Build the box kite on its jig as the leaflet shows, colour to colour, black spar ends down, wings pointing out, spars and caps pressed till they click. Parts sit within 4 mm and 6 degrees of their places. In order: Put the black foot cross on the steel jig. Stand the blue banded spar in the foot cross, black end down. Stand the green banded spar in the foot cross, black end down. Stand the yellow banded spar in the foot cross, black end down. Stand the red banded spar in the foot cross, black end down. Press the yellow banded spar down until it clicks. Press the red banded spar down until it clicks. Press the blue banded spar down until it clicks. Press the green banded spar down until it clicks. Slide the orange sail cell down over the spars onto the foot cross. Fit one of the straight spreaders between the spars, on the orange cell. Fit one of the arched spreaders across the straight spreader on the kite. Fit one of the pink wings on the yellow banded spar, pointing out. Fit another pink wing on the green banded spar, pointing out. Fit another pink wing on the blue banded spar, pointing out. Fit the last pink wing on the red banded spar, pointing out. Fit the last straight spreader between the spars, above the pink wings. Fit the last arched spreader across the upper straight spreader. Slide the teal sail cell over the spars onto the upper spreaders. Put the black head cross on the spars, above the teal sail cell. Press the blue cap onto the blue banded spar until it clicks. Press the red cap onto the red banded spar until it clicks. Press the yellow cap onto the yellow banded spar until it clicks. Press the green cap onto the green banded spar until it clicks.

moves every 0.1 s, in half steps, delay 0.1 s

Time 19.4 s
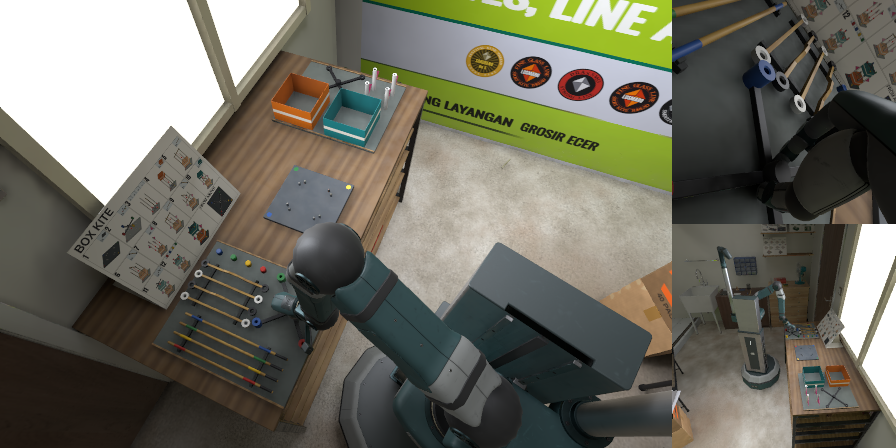C561 R461762326506598517408499540006t516532624i516562626m506542567e494622303

Rm500498497
Rm500499498
hold
hold
hold
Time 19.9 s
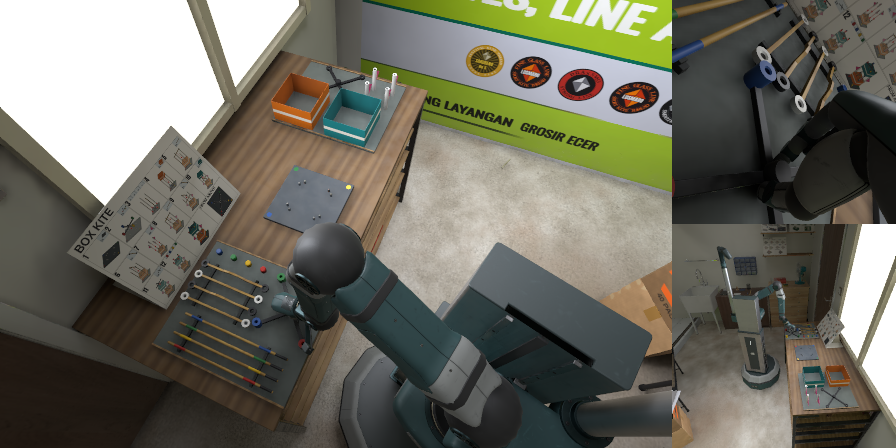C561 R461762326506598517408499540005t515532624i515563626m506540564e494622303

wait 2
R502484500
R500464502
R488460512
R471470521
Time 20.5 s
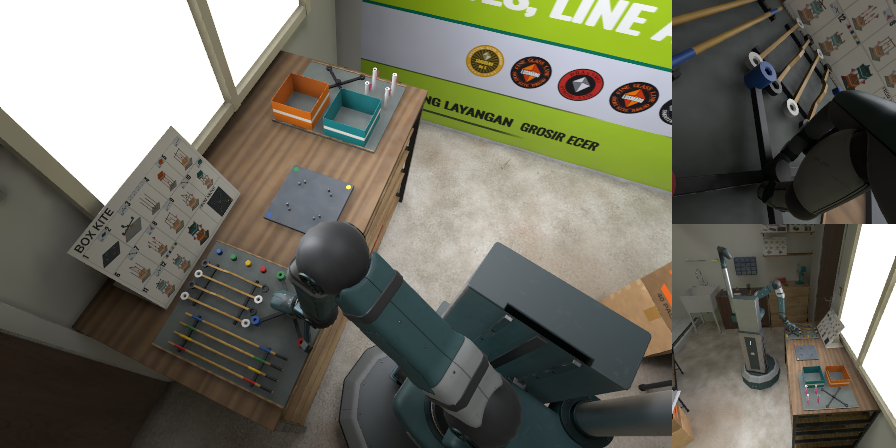C561 R461757326507598517408500540004t515532624i515563626m506540564e496619302

R447478538
R428478554
R422476559
R424478555
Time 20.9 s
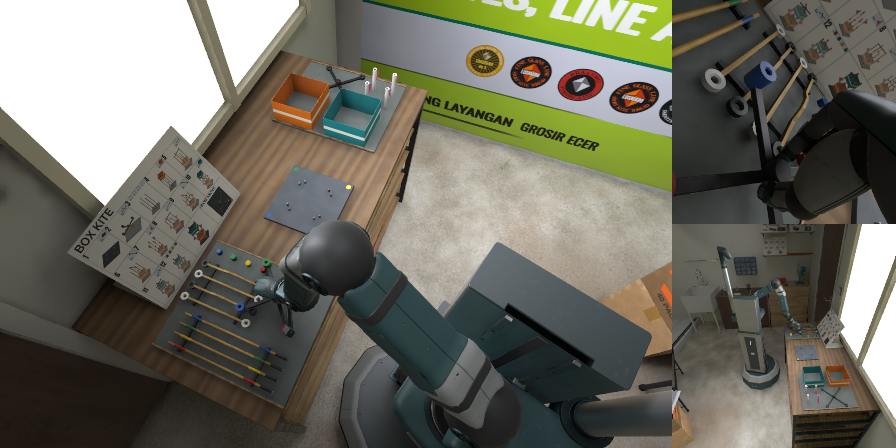C561 R451753333507598516408500540004t515532624i515563626m506540564e497617301

R438484544
R459488529
R479492515
hold
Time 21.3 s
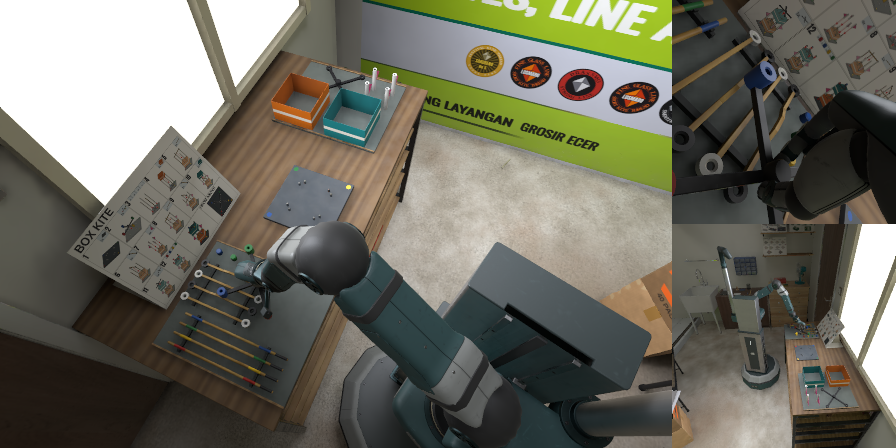C561 R439750343507598516408500540004t515532624i515563626m506540564e495619302

hold
hold
B498500500
B490500500
B479500500
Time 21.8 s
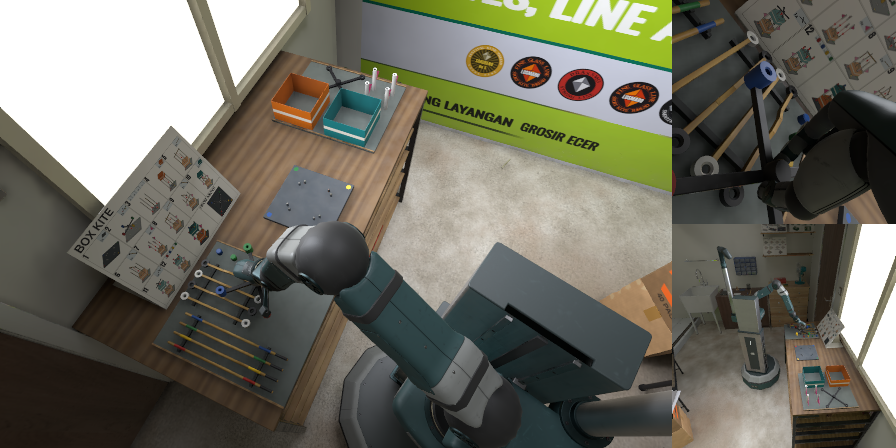C561 R438749343507598517408500540004t515532624i515563626m506540564e495619302

B467500500
B457500501
B448500501
B441500501
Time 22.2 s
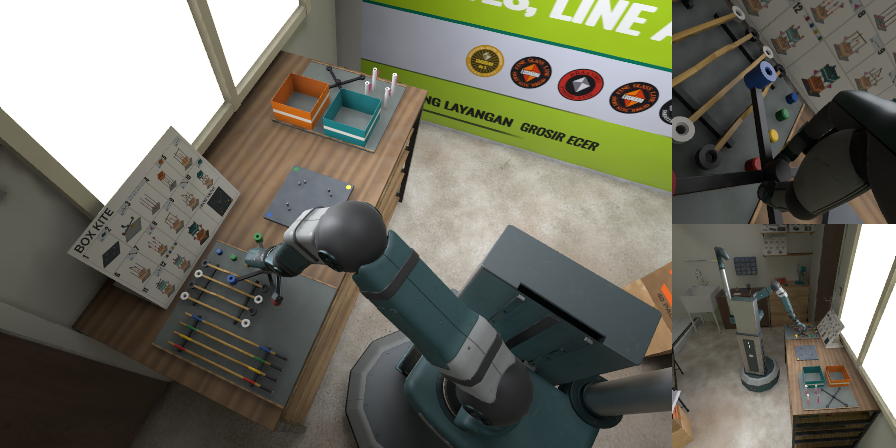C561 R444749352507598517408500540004t515532624i515563626m506540564e503619312

B435500500
B432500500
B430500500
B432500500
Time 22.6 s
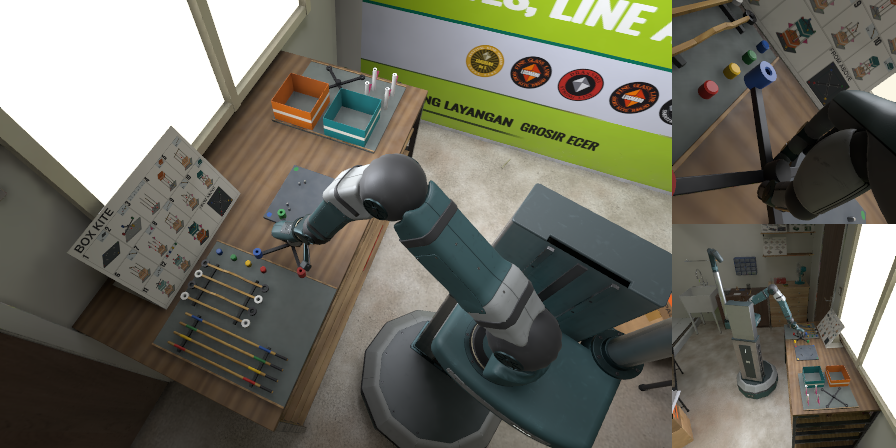C561 R462749374507598517408500540004t515532624i515563626m506540564e519619333

B435500500
B439500500
B445500500
B454500500
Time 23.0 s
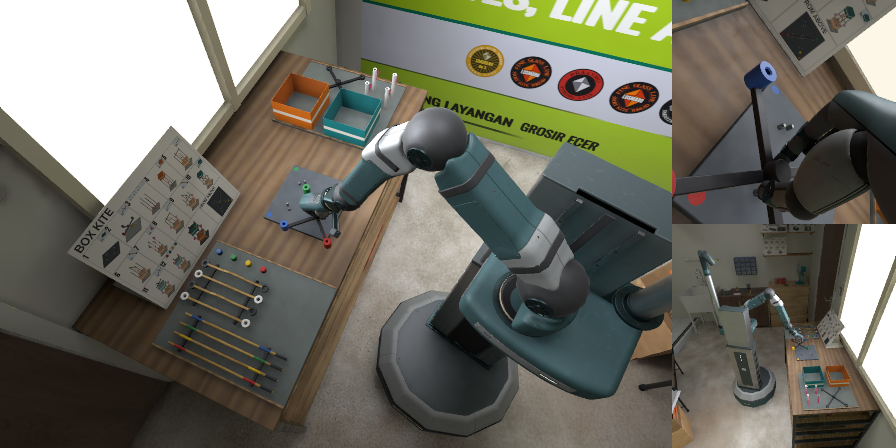C561 R477749393507598516408500540004t515532624i515563626m506540564e536619354

B464500500
B475500500
B486500500
hold
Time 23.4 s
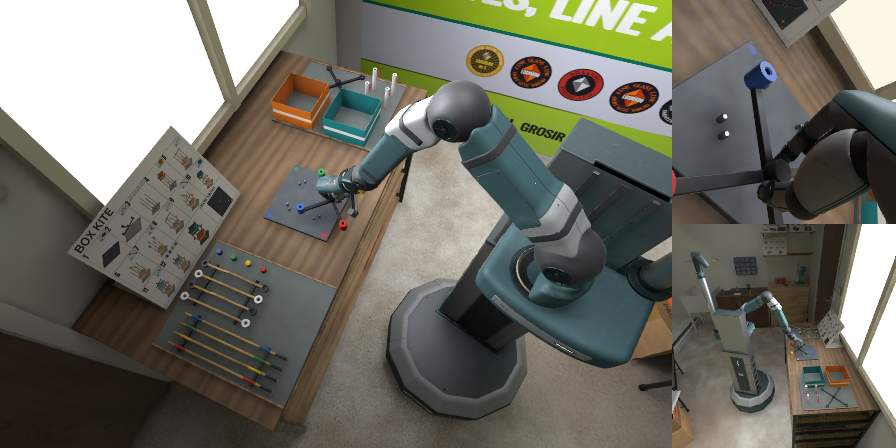C561 R489749408507598516408500540004t515532624i515563626m506540564e546619367

hold
hold
hold
hold
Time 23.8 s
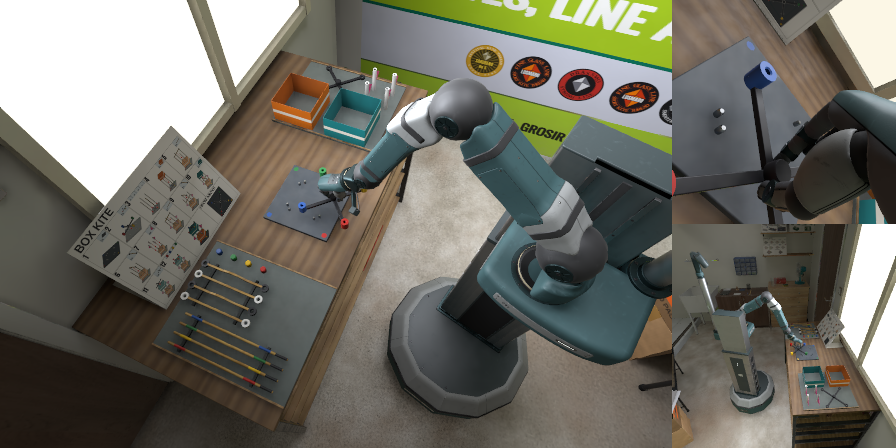C561 R489749409507598517408500540004t515532624i515563626m506540564e547619368

hold
hold
R474504509500498500500
R443510518500498502500
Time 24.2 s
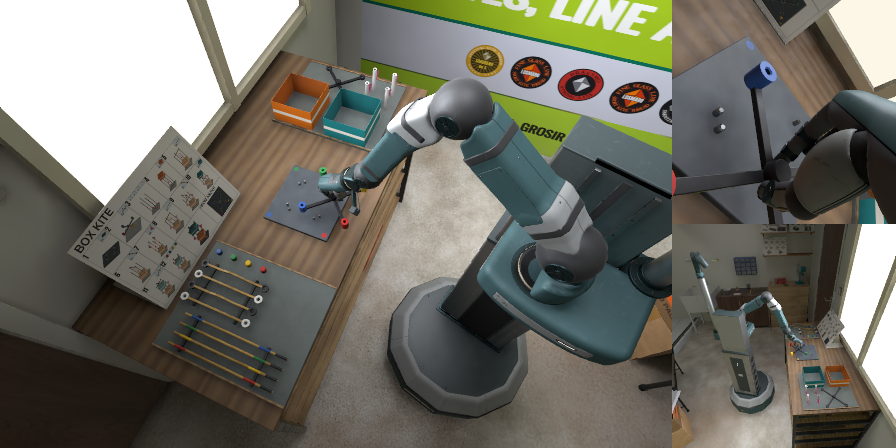C561 R490749409507598517408500540004t515532624i515563626m506540564e547619368

R421516523500496502500
R417516525502496504500
R435516520
R460516511
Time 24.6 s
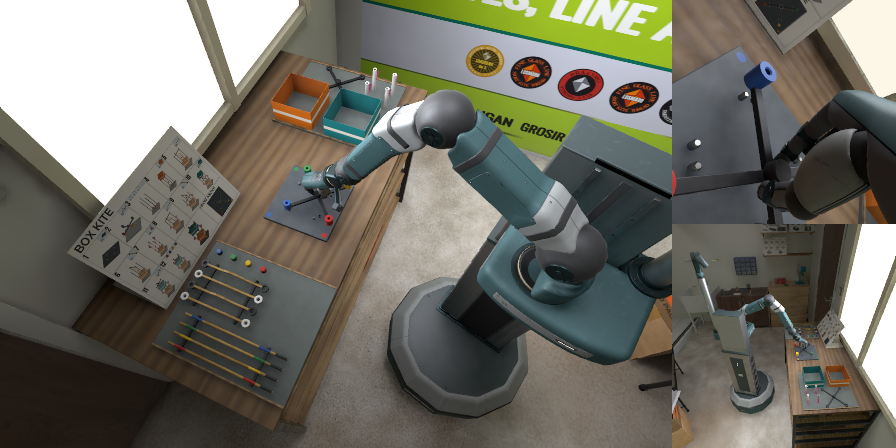C561 R475752414506598517407499537004t516532624i515563626m506540564e542627369

R480510503
hold
hold
hold
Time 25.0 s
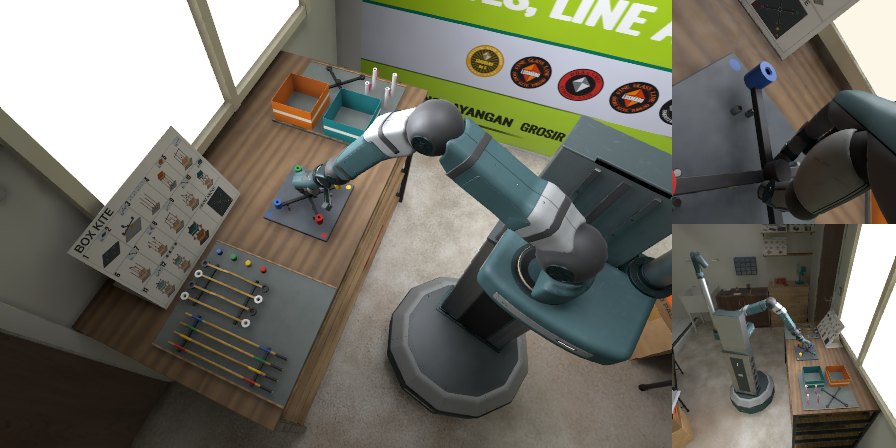C561 R470755416505598517407498537004t516532624i515563626m506540564e539632370

R500498500500500500500
R500500500
R500508498
R500516496502500502500
R498518498
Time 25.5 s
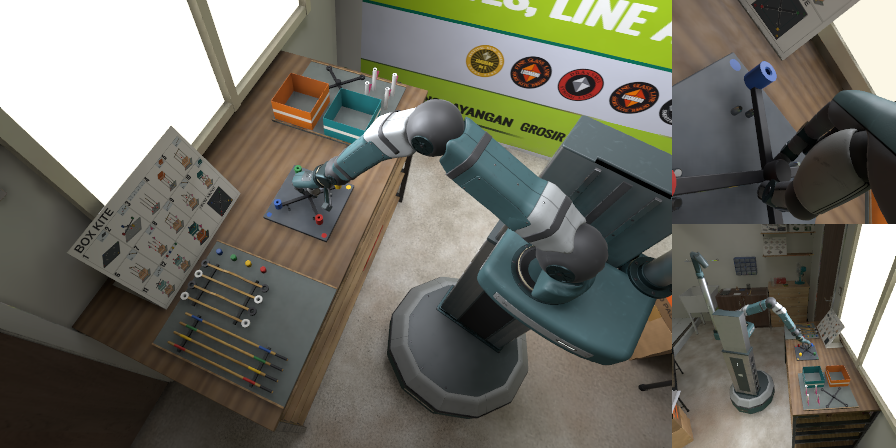C561 R470755415504598517407498537004t516532624i515563626m506540564e539633370

R500516498
R500518500500500500500
R500518500
R500512500
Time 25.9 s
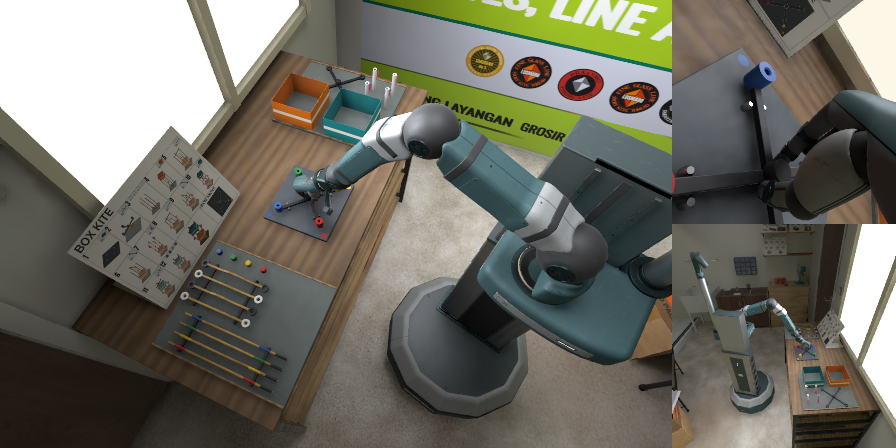C561 R470759415504598517407497537004t516532624i515563626m506540564e538635370

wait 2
Rt501514496i502487496
Rt501505499i501496499
Rt500499500i500501500
R500502500t500497500i500503500
Rt500495500i500504500
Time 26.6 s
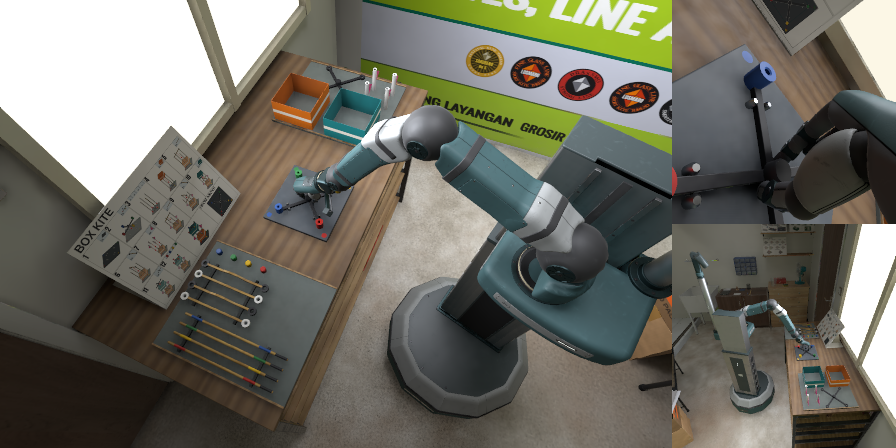C561 R470760415504598517407497537006t516532624i515565627m506540564e538636370

Rt500489500i500509499m500501504
Rt500488500i500506499m501501506
Rt500488500i500503499m500502508
Rt500491500m500502507
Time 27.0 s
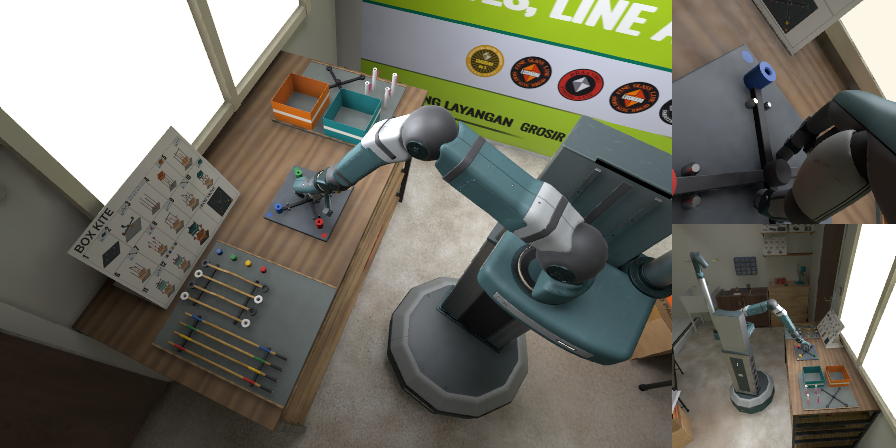C561 R470760415504598517407497537019t515523624i515573626m506541568e538636370

Rt500493500i500499500m500502505
Rt500496501m500501502
Ri500499500m500501501
Rt500499501
Rt500500501
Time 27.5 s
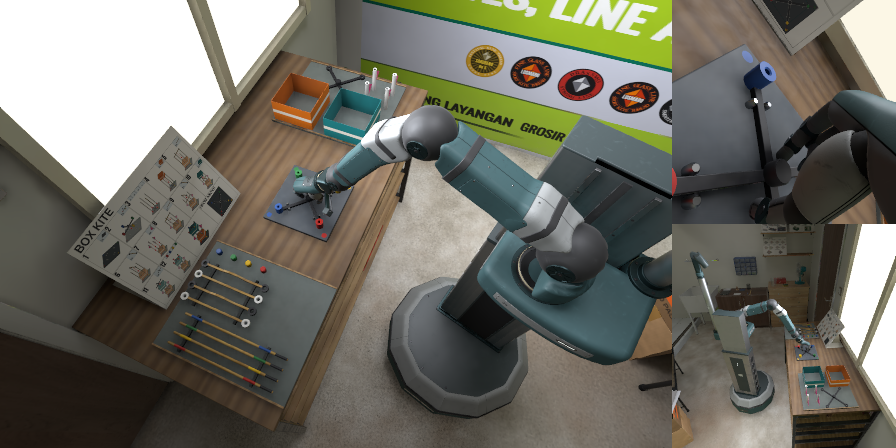C561 R470760415504598517407497537025t515517624i515572625m506543574e538636370

Rt501501501
R500500500t500505500i500494500
R502482500t500513500i500489500
R504462496t500514499
R519452485t500511500i500494500
R539456473i500501500
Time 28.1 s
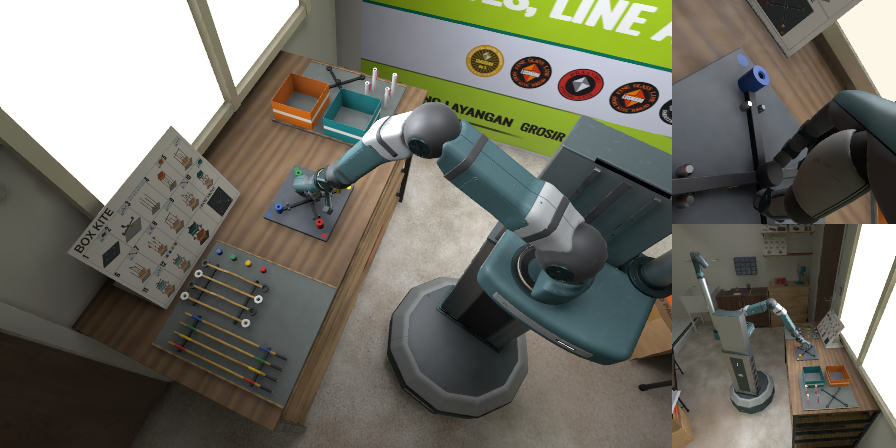C561 R470756415504598517407497537012t515527625i515564626m506543574e539633370

R557460462t500500499i500497499
R567464456t501506498i502491498m500500499
R557472462t500501500i500498500m500501500
R541482473
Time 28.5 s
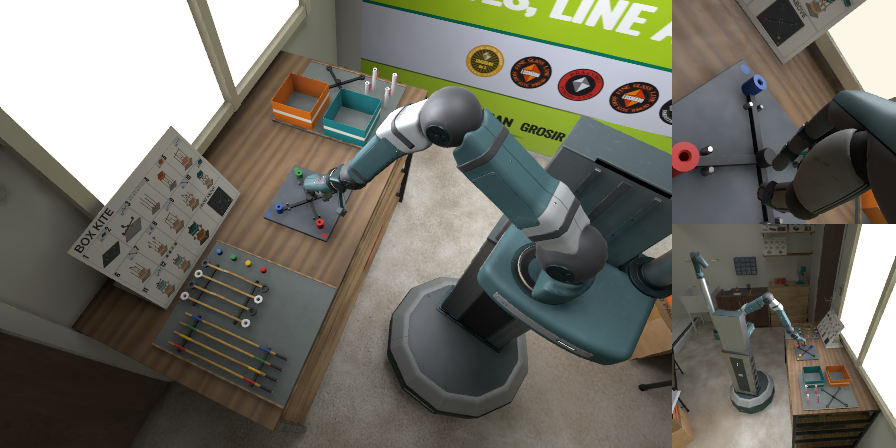C561 R481748407503598518407496537004t515532624i516560625m506543574e544621366

R520492487m500500501
hold
hold
hold
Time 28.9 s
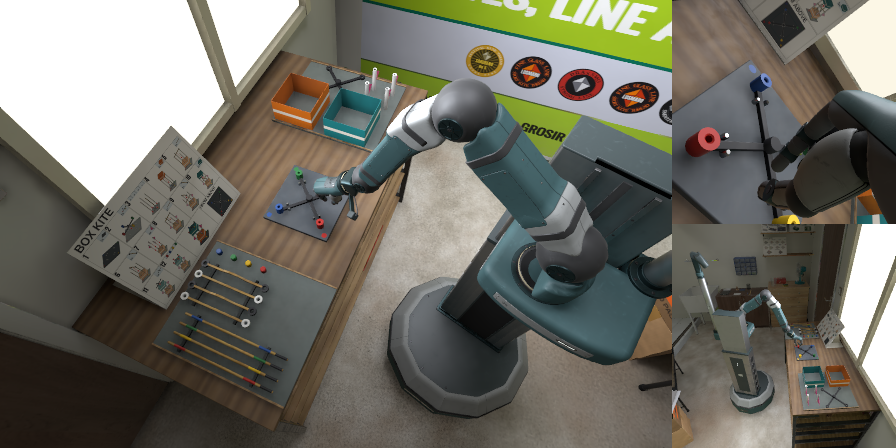C561 R486745404503598518407497537004t515533625i516560625m506544575e547616364

B500500499
B501500493
B502500485
R500500500 B503500476
B504500469
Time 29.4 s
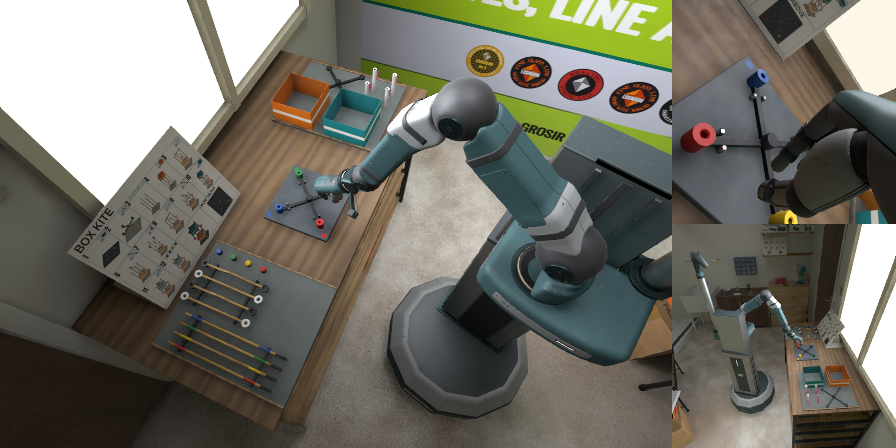C561 R487745406504598517408497539004t515533625i516560625m506544575e547616365

R502500502 B505500461
B506500454
B507500446
R500500500 B508500440
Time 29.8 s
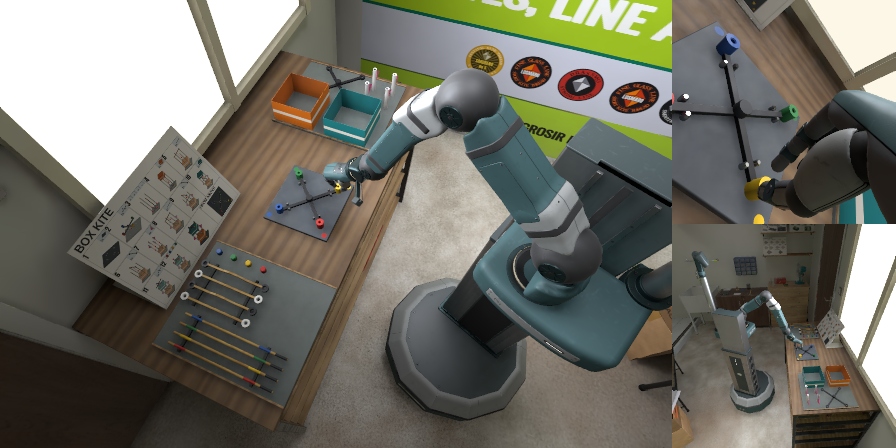C561 R493746416505598517412497547004t515533625i516560625m506544575e549616371

B508499435
B509499430
B510499425
R501500502 B510499422
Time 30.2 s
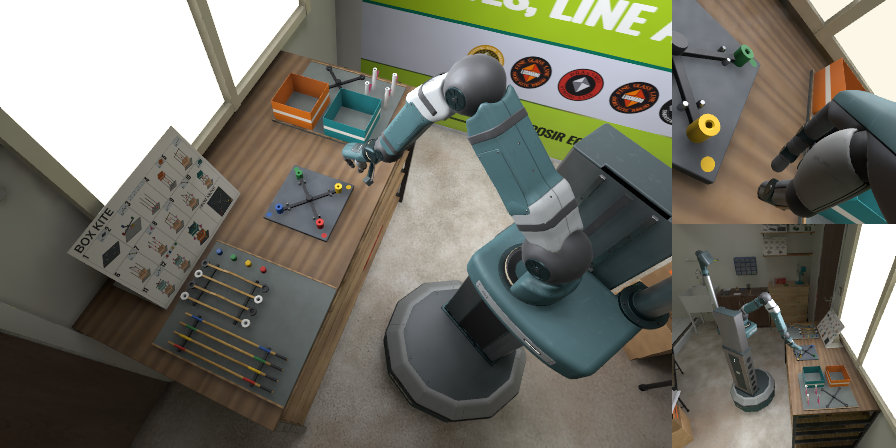C561 R509746436509598516423497564004t515533625i516560625m506544575e554616379

B510499419
R503500501 B511499416
B512499414
B511499414
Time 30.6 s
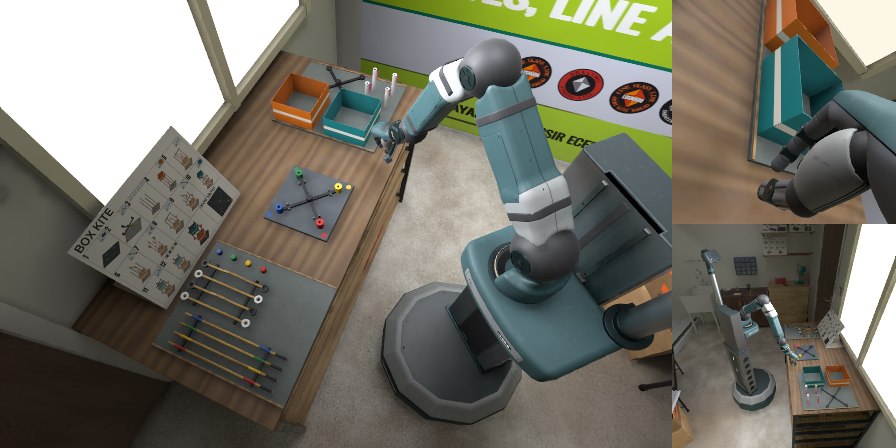C561 R532746455512598513440497580004t515533625i516560625m506544575e563616389

B511499413
B511499414
B511499415
B511499418
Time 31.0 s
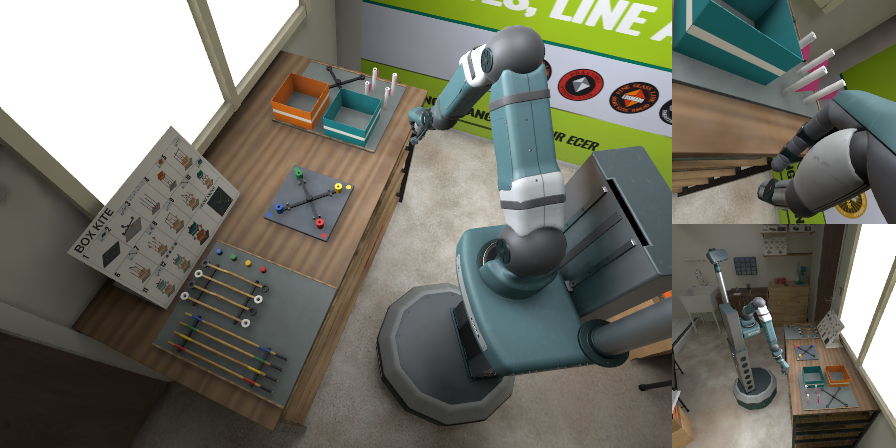C561 R561746468515598510462497593004t515533625i516560625m506544575e574616396

B510499421
B510499425
B509499429
B509499435
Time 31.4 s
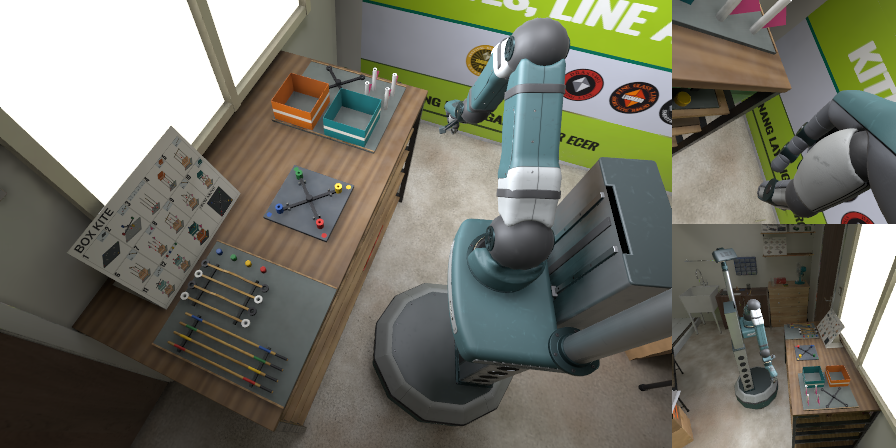C561 R589746473517598506485497599004t515533625i516560625m506544575e585616401

R500500500 B508499440
B507499446
R498500499 B506499453
B505499460
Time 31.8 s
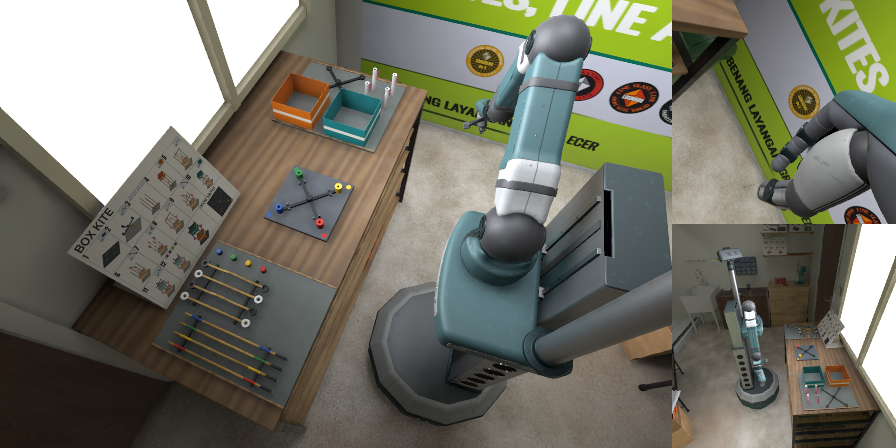C561 R609746473518598503501497600004t515533625i516560625m506544575e595616402

B504500467
B503500475
R500500500 B502500483
R498500501 B501500491
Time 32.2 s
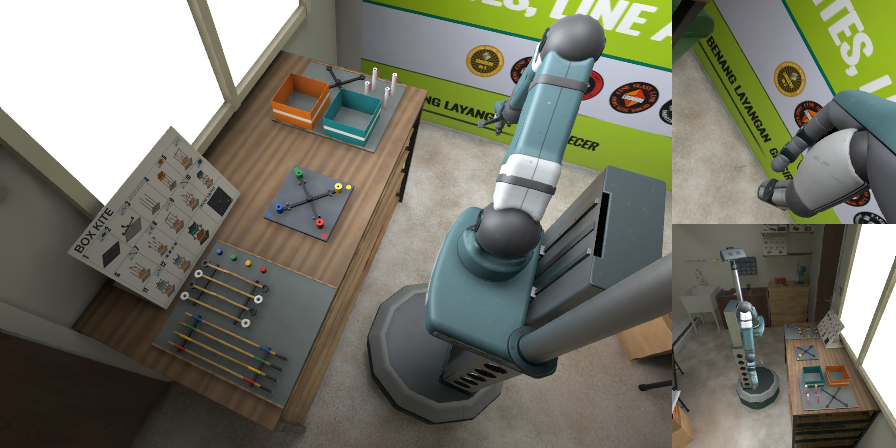C561 R623746471518598501512497599004t515533625i516560625m506544575e600616402

B506500497
B518500500
B534500501
R496500501 B544500502
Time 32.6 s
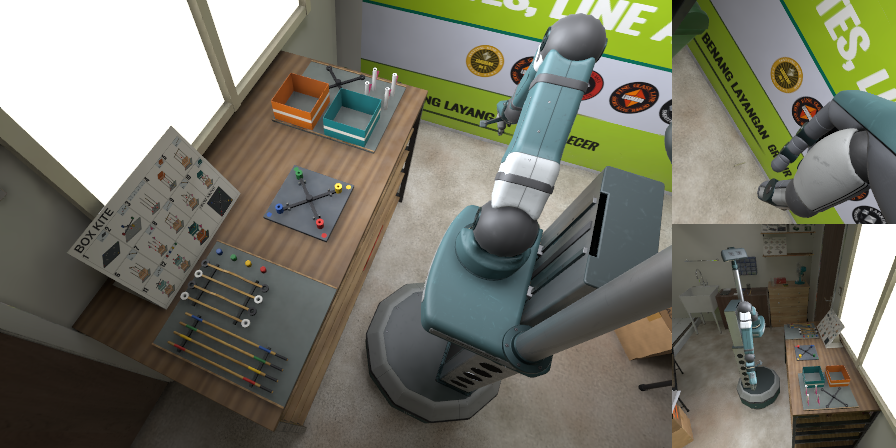C561 R623746471517598501514497599004t515533625i516560625m506544575e598616403

B544500502
B533500502
B516500502
hold
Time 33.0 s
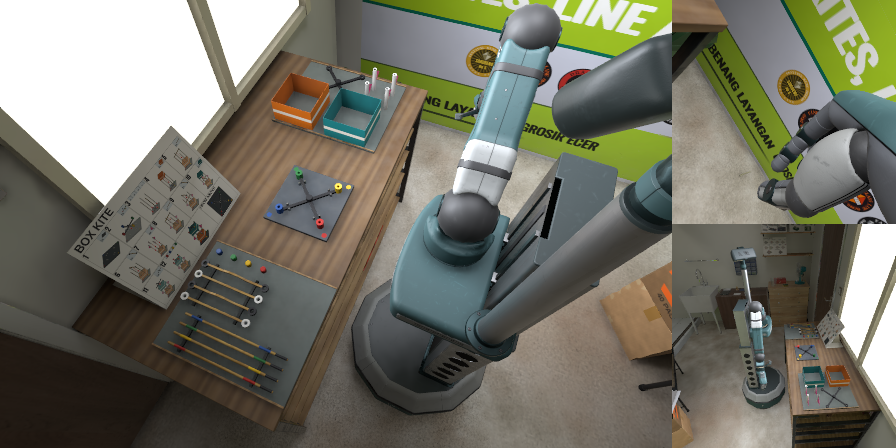C561 R607746479518598501514497599004t515533625i516560625m506544575e583616410

hold
hold
hold
hold
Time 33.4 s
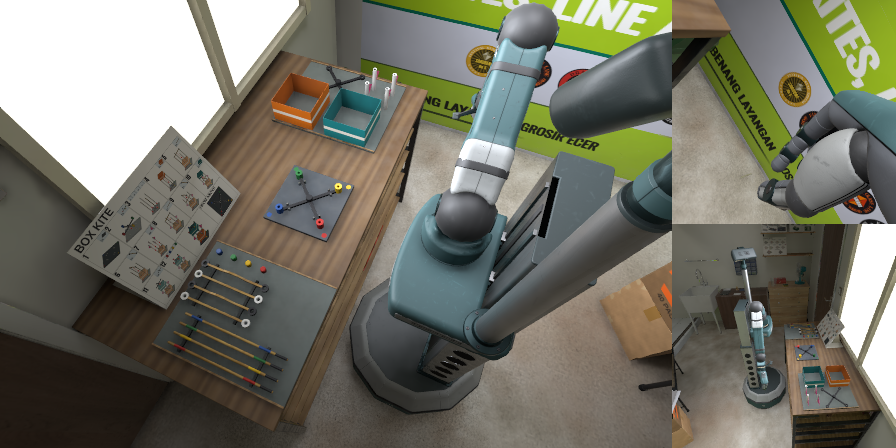C561 R606746479518598501514497599004t515533625i516560625m506544575e582616411

hold
R476498489502504507500 B500500500
R449498475503508513500
R419498461505512520500
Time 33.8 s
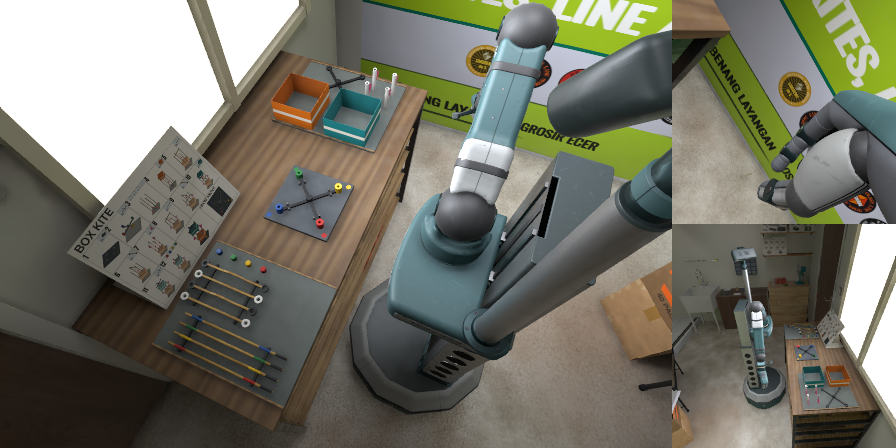C561 R604746478516599501515496599004t515533625i516560625m506544575e581616411

R401498454506516524500
R392498449505518528500
R386498446504516530500
R386500441502514530500
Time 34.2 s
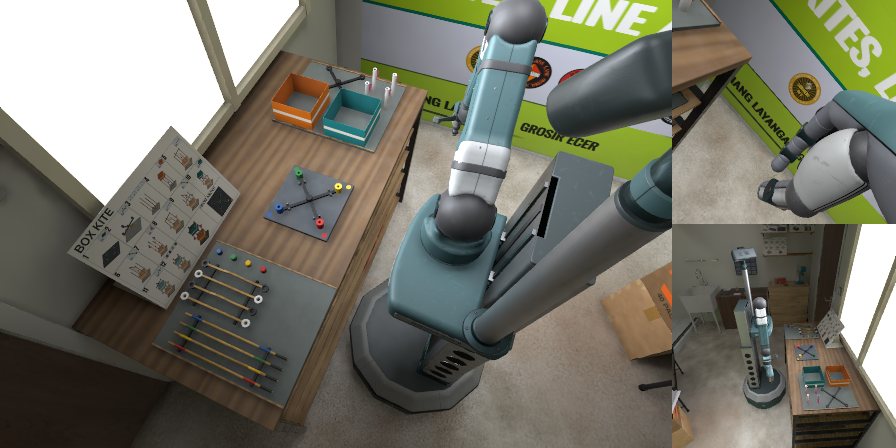C561 R588745471503600504524496597004t515533625i516560625m506544575e573611409

R386500441498514529500
R386500439494512529500
R385500437492510529500
R388502433491508526500
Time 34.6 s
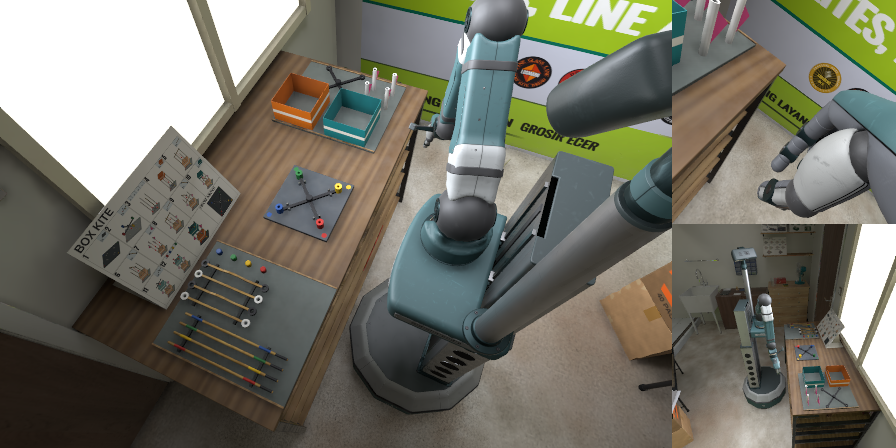C561 R561745457480598504536503593004t515533625i516560625m506544575e563607407

R389504430487506525500
R392504426483504522500
R393504422480502519500
R396506419477500516500
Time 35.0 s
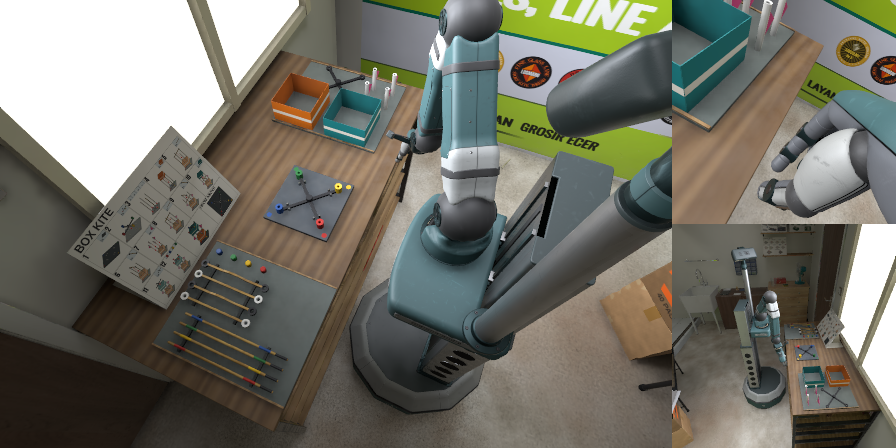C561 R539745442463593498539517590004t515533625i516560625m506544575e551605404

R398506418476498512500
R400506412473494507500
R401506408472492505500
R405506403471488500500
